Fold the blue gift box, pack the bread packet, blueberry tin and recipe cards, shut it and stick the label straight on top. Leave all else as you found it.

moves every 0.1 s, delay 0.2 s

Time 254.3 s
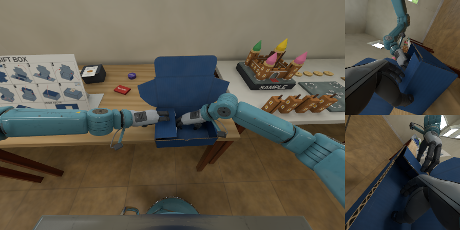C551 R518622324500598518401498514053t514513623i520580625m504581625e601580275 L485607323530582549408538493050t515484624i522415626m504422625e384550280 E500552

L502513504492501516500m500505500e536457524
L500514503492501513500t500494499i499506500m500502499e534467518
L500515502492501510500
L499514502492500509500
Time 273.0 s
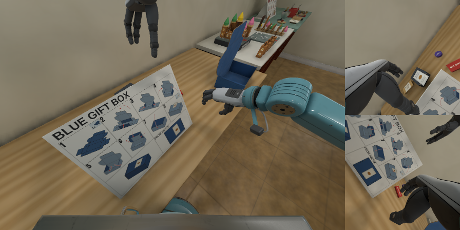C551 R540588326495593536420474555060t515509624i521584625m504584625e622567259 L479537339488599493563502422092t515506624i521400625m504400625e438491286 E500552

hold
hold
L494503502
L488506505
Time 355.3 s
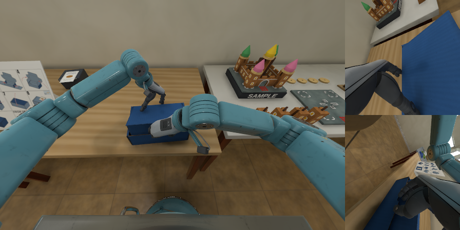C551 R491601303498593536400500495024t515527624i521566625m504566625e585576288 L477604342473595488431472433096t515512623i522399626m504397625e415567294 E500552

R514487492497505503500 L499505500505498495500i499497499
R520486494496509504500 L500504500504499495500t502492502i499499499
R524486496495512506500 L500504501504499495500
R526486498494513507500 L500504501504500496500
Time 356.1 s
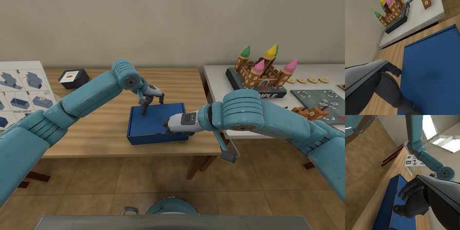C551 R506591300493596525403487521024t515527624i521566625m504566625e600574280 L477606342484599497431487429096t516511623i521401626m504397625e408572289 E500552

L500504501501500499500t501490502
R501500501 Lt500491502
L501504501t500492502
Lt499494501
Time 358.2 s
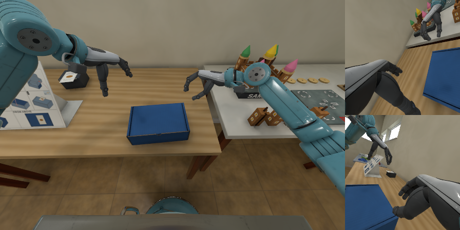C551 R520582344437577492442460571032t515523624i521570625m504570625e601579275 L446561334501599511454510412096t515512623i521394624m504393625e380554273 E500552

R504499514498505507500 L462465488507491495500
R502500507499502504500 L473475491505494497500
R501500503 L482484494504496498500
R500500501500500500500 L491492498
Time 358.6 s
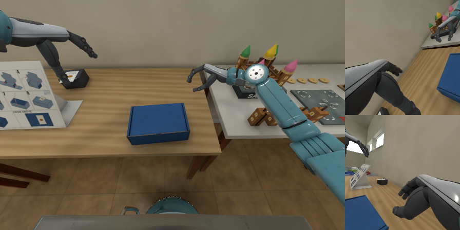C551 R522581353426567495455456578032t515523624i521570625m504570625e598581276 L429545329507597522468524408096t515512623i521394624m504393625e371548260 E500552

L497497500
hold
hold
B500502500
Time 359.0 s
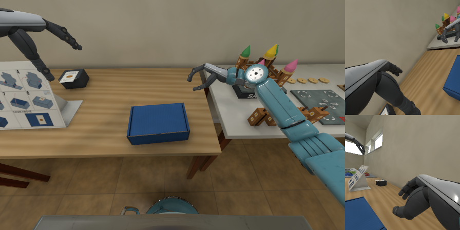C551 R522581353425566494455456578032t515523624i521570625m504570625e598581276 L425541328508596525470526408096t515512623i521394624m504393625e370547258 E500552

B502507500
B504514500
B505521500
B507528501
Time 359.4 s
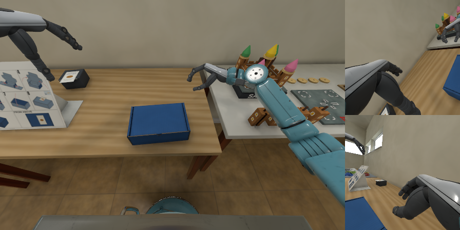C551 R522581353425566495455456578032t515523624i521570625m504570625e597581276 L425541328508597525470526408096t515512623i521394624m504393625e369547259 E500552

B509535501
B510541501
B511547501
B513552501
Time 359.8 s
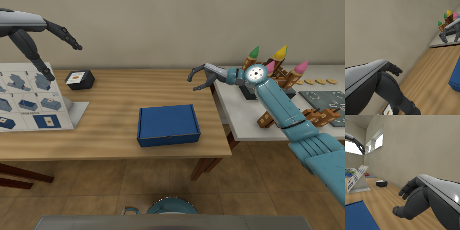C551 R522581353425566495455456578032t515523624i521570625m504570625e596581276 L425541328508597525470526408096t515512623i521394624m504393625e367547259 E500552

B514557500
B515561501
B516564501
B517566501
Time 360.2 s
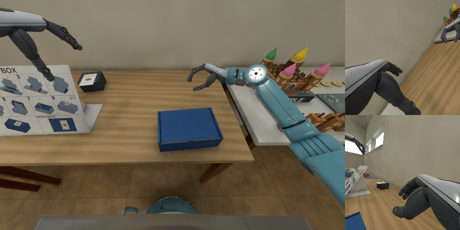C551 R522581353425566494455456578032t515523624i521570625m504570625e595581277 L425542328508597525470526408096t515512623i521394624m504393625e366547259 E500552

B517568501
B517569501
B517570501
B517569501
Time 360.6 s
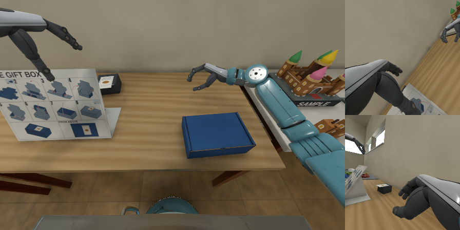C551 R522581353425566494455456578032t515523624i521570625m504570625e594581277 L425542328508597525470526408096t515512623i521394624m504393625e366547259 E500552

B516567501
B516565501
B516563501
B515559501
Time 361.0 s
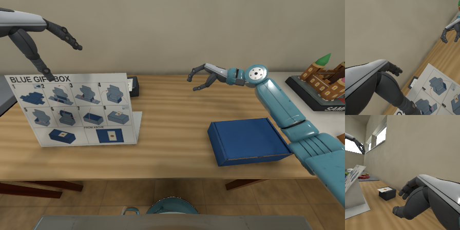C551 R522581353425566494455456578032t515523624i521570625m504570625e595581277 L425542328508597525470526408096t515512623i521394624m504393625e367547259 E500552

L500500500 B513555501
B512550501
B511544501
B510538501
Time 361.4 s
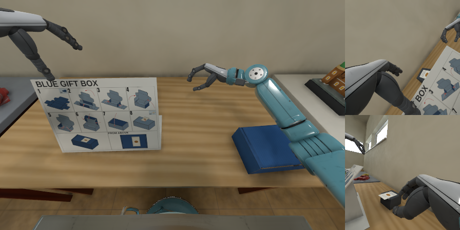C551 R522581353425566494455456578032t515523624i521570625m504570625e596581276 L425542328508597525470526408096t515512623i521394624m504393625e367547259 E500552

B508532501
B506525500
B504518500
B503511500
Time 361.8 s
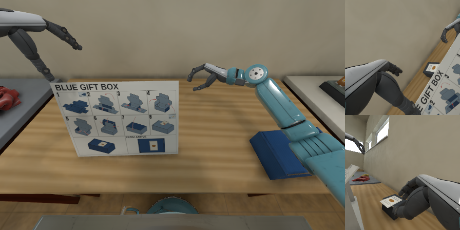C551 R522581353425566494455456578032t515523624i521570625m504570625e597581276 L425542328508597525470526408096t515512623i521394624m504393625e369547258 E500552

hold
hold
hold
hold
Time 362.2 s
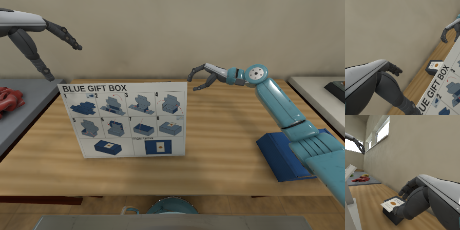C551 R522581353425566494455456578032t515523624i521570625m504570625e599581276 L425542328508597525470526408096t515512623i521394624m504393625e370547258 E500552

hold
R495503501502500501500
R490507503504501502500
R482514505507502503500
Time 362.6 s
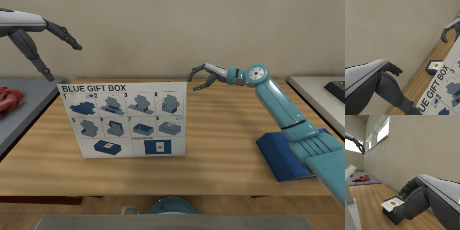C551 R522581353425566495455456578032t515523624i521570625m504570625e598581276 L425542328508597525470526408096t515512623i521394624m504393625e370547258 E500552

R476519507509503504500
R472522507511503506500
R470523508512503506500
R471523508511503506500
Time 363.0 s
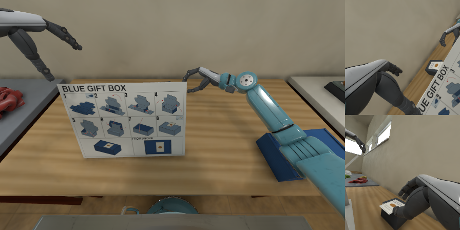C551 R514587356422562504460445574032t515523624i521570625m504570625e590589274 L425542328508597525470526408096t515512623i521394624m504393625e370547258 E500552

R473521508510503505500
R479516506508503504500
R485511503506502502500
R493505502503501501500
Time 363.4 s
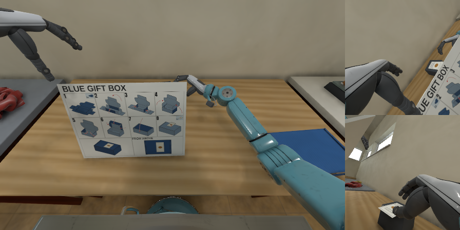C551 R502595360418554516468432566032t515523624i521570625m504570625e576597272 L425542328508597525470526408096t515512623i521394624m504393625e370547258 E500552

hold
hold
hold
hold
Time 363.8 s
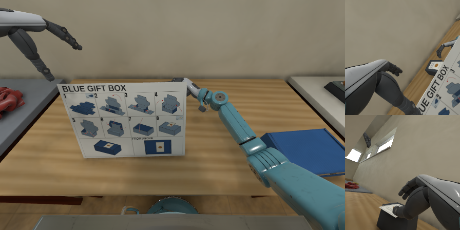C551 R499597360417552519469429563032t515523624i521570625m504570625e573598272 L425542328508597525470526408096t515512623i521394624m504393625e370547258 E500552

hold
R501500500
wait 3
R496503499
R491507497
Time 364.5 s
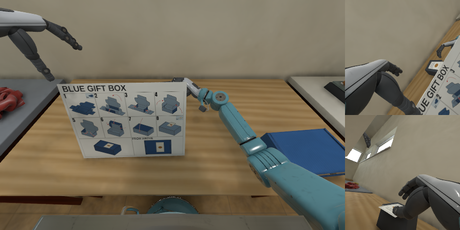C551 R499597360417552519469429563032t515523624i521570625m504570625e574598272 L425542328508597525470526408096t515512623i521394624m504393625e370547258 E500552

R485512495
R482515494
R482516496
R484516498
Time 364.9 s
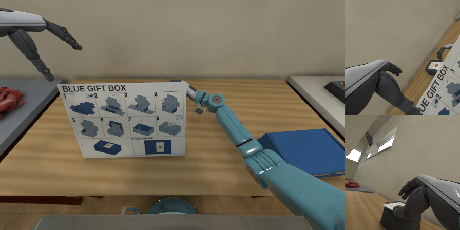C551 R494602359417552519469429563032t515523624i521570625m504570625e570600271 L425542328508597525470526408096t515512623i521394624m504393625e370547258 E500552

R489513503
R493508507
R496504510
R497503510
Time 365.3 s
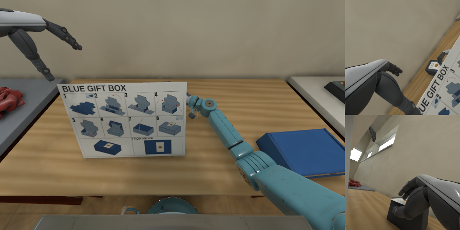C551 R489607360417552519470429563032t515523624i521570625m504570625e564600271 L425542328508597525470526408096t515512623i521394624m504393625e370547258 E500552

R498501508
R500500505t500503500i500497500m500497500
R500499502t500506500i500495500m500495500
R500498501i500495500
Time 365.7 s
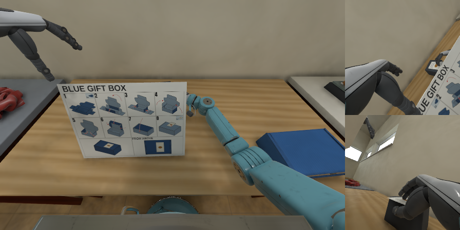C551 R488608363417552519469429563031t515524624i521570625m504570625e561598274 L425542328508597525470526408096t515512623i521394624m504393625e370547258 E500552

R500497500t500505500i500495500m500495500
R500497500t500504500i500495500m500495500
R500497500t500504500i500495500m500495500
R500496500t500504500i500495500m500495500
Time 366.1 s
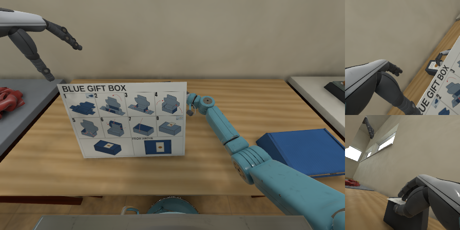C551 R488607363417553519469429563019t515530624i521564625m504564625e561598274 L425542328508597525470526408096t515512623i521394624m504393625e370547258 E500552

R500496500t500504500i500495500m500495500
R500496500t500504500i500494500m500495500
Rt500504500i500494500m500495500
R500498500t500504500i500494500m500495500
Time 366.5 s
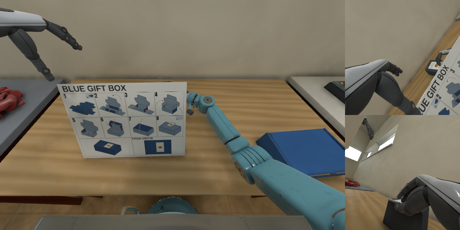C551 R488605363417552519469429563008t515535624i521558626m504558625e562598274 L425542328508597525470526408096t515512623i521394624m504393625e370547258 E500552

Rt500504500i500495500m500495500
Rt500505500m500500499
R500501500t500505500m500501499
Rt500504499i499496499m500497499
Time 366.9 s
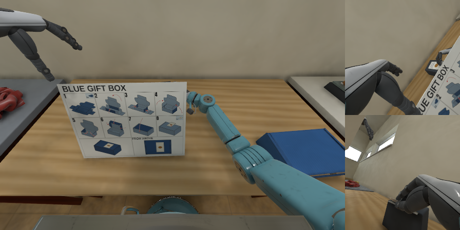C551 R488604363417552519470429563001t515538625i522552626m504555626e562598274 L425542328508597525470526408096t515512623i521394624m504393625e370547258 E500552

Rt500507497i499493497m500494498
Rt500510496i499490496m500493498
Ri499493497
R500500500500500500500t501513495m500496498
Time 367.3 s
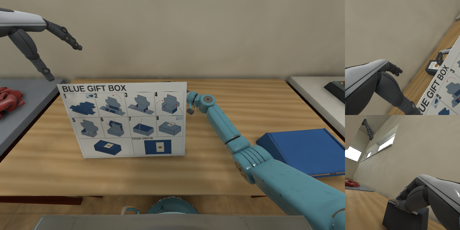C551 R488604363417552519470429563000t515537625i521549625m504554625e562598274 L425542328508597525470526408096t515512623i521394624m504393625e370547258 E500552

R500498500i499496498
R500494500
R501490501t502512496i500496498
R501487501e508495505
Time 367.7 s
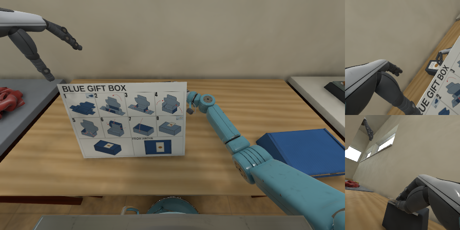C551 R488603363417552519470429563000t515538624i520549625m504553625e562598274 L425542328508597525470526408096t515512623i521394624m504393625e370547258 E500552

R500485502
R500482503t501509497i500497499m501498499
R499480505t501508498i500498499m501498500
R500478506
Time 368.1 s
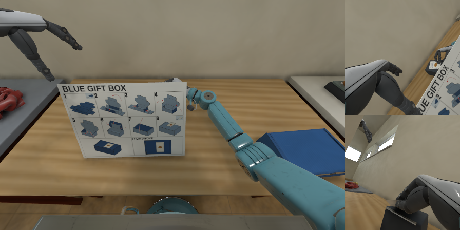C551 R488597364417552519470429563000t515539624i521548625m504552625e565595277 L425542328508597525470526408096t515512623i521394624m504393625e370547258 E500552

R501476506
R503474507
R505472508
R505474507
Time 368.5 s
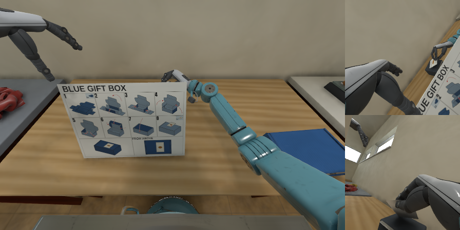C551 R489588367417552519470429563000t515538624i521548625m505553626e567591281 L425542328508597525470526408096t515512623i521394624m504393625e370547258 E500552

R504480505
R503488503
R501495501
R500499500
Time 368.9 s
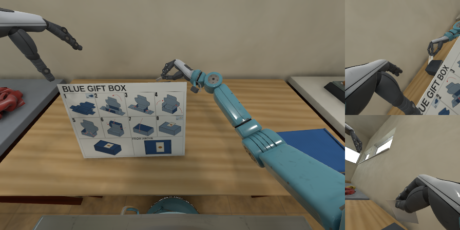C551 R490579369417552519469429563000t515538625i521548625m505553626e569587284 L425542328508597525470526408096t515512623i521394624m504393625e370547258 E500552

hold
hold
hold
hold
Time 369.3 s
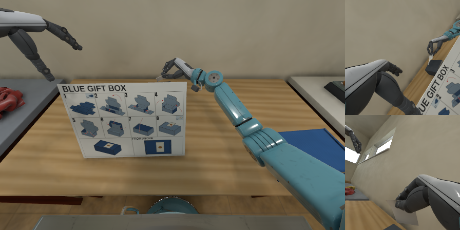C551 R490579369417552519470429563000t515538625i521548625m505553626e569587284 L425542328508597525470526408096t515512623i521394624m504393625e370547258 E500552

hold
R500501500t502509497i500499500
hold
hold
hold
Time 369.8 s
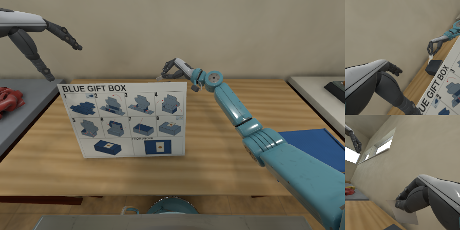C551 R490579369417552519470429563000t515539624i521549625m505553626e569587284 L425542328508597525470526408096t515512623i521394624m504393625e370547258 E500552

R505497500t501507498i499496498
R512493500
R521487498
R528483496e525495498
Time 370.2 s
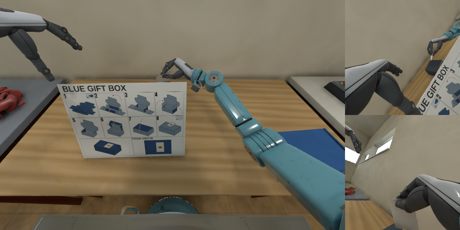C551 R492578369417552519470429563000t516540624i521551626m505553626e571587284 L425542328508597525470526408096t515512623i521394624m504393625e370547258 E500552

R532481494e529494496
R531481492
R524485492
R515491494
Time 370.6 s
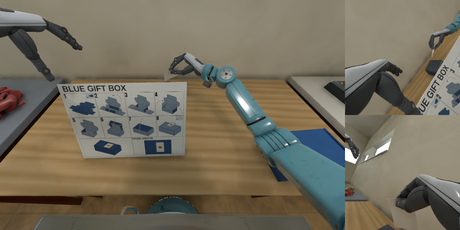C551 R503571367417552519470429563000t516540624i521552626m505553626e582585282 L425542328508597525470526408096t515512623i521394624m504393625e370547258 E500552

R507495497
hold
hold
hold
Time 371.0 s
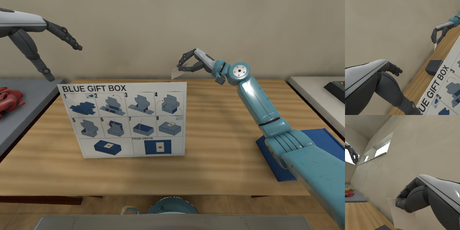C551 R509568365417552519470429563000t516540624i521552626m505553626e585585281 L425542328508597525470526408096t515512623i521394624m504393625e370547258 E500552

B500499500
B499496500
B496490501
R501500500 B493483502
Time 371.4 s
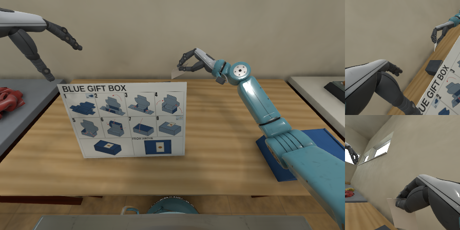C551 R509568365417552519470429563000t516540624i521552626m505553626e586585281 L425542328508597525470526408096t515512623i521394624m504393625e370547258 E500552

B491476502
B488469502
B486463503
B484457504
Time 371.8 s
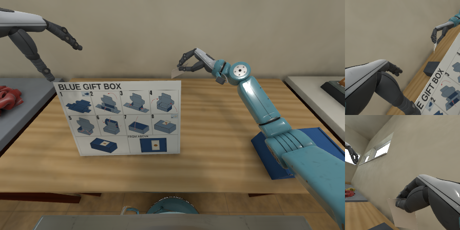C551 R509568365417552519469429563000t516540624i521552626m505553626e587585280 L425542328508597525470526408096t515512623i521394624m504393625e372547257 E500552

B482452504
B480447504
B478443505
B477440505
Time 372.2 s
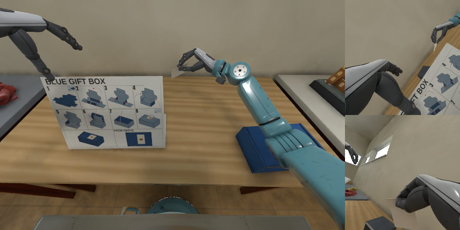C551 R509568365417552519469429563000t516540624i521552626m505553626e588585280 L425542328508597525470526408096t515512623i521394624m504393625e373547256 E500552

B476437505
B475435506
B475434506
B475433505
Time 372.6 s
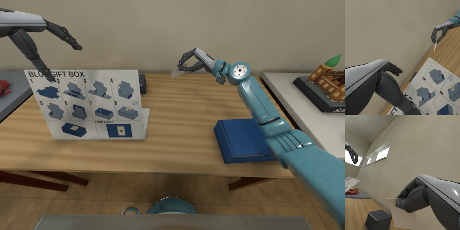C551 R509568365417552519470429563000t516540624i521552626m505553626e589585280 L425542328508597525470526408096t515512623i521394624m504393625e374547256 E500552

B475433505
B476435506
B476437506
B477439505
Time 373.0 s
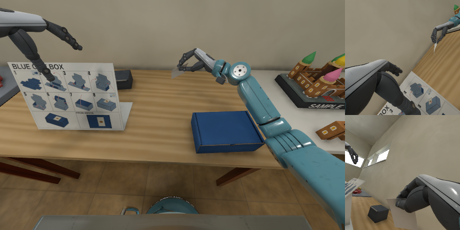C551 R509568365417552519470429563000t515540624i521552626m505553626e588585280 L425542328508597525470526408096t515512623i521394624m504393625e373547256 E500552

B478443505
B480447504
B482451504
B483456504
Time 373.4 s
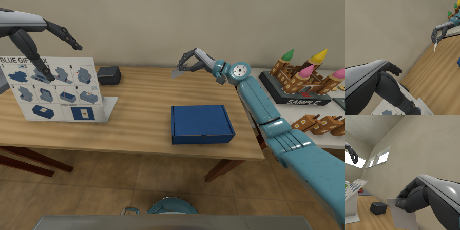C551 R509568365417552519470429563000t516540624i521552626m505553626e587585280 L425542328508597525470526408096t515512623i521394624m504393625e372547257 E500552

B485462503
B488469502
B491475502
B493482502
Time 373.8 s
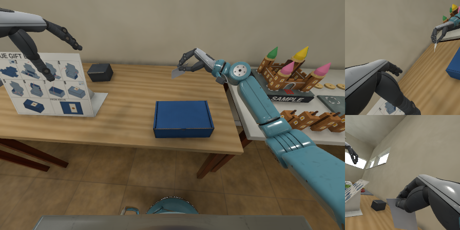C551 R509568365417552519470429563000t516540624i521552626m505553626e585585281 L425542328508597525470526408096t515512623i521394624m504393625e370547258 E500552

B496488501
hold
hold
hold
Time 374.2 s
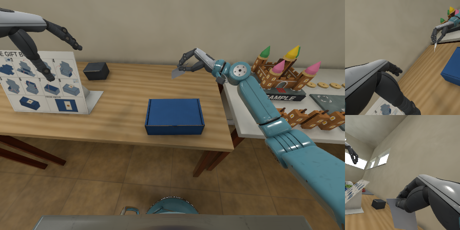C551 R509568365417552519470429563000t516540624i521552626m505553626e585585281 L425542328508597525470526408096t515512623i521394624m504393625e370547258 E500552

hold
hold
hold
hold
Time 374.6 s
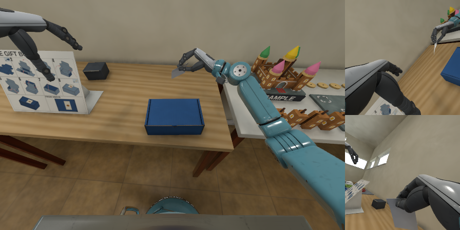C551 R509568365417552519470429563000t516540624i521552626m505553626e585585281 L425542328508597525470526408096t515512623i521394624m504393625e370547258 E500552

R499502495501501501500 L504504502499503500500t500493501i500503501m500503500
R499504488501503503500 L510509505499507501500t500487501i500508501m500509500
R498508478502506506500 L518516508497512501500t500484501i500511501m500513500
R496510470504508508500 L524521511496516502500t500487500i500512500m500513500
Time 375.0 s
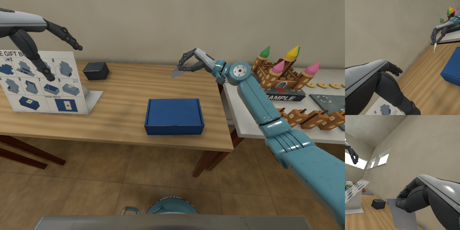C551 R509568364417551520471428563000t516540624i521552626m505553626e586587279 L427543328509597524468525409096t515509624i521396625m504395625e371548259 E500552

R494513461506510510500i500494498m500497498 L531527515495521503500t500487500i500511500m500512500
R493514456507511511500 L536531517495524503500t500487500i500511500m500512500
R493515452508511511500t500507497i500493497 L538533518495525503500t500486500i500512500m500512500
R493514453509511510500t501508497i499492497 L538534518496525504500t500488500i500511500m500512500
